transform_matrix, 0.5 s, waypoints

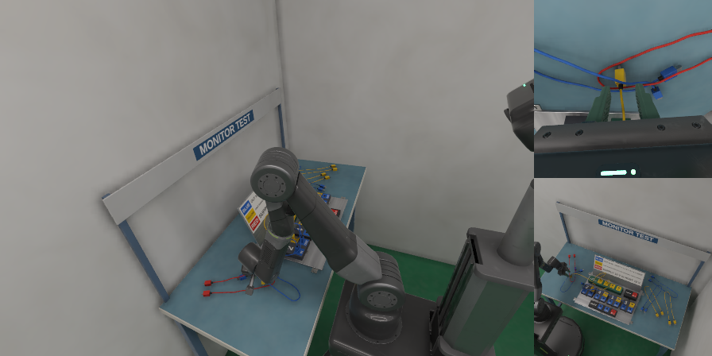R 476 -10 73, 18 -33 -93, 95 30 8, 35. Base. Camera 67 501 920, 44 -73 -52, -89 -45 -13
matrix: -0.254 0.950 0.183 0.476 0.896 0.302 -0.326 -0.010 -0.365 0.081 -0.927 0.073; gripper: 0.035
base: 0.000 0.000 0.000

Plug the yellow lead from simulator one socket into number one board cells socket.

matrix: -0.254 0.950 0.184 0.475 0.896 0.303 -0.324 -0.012 -0.363 0.083 -0.928 0.071
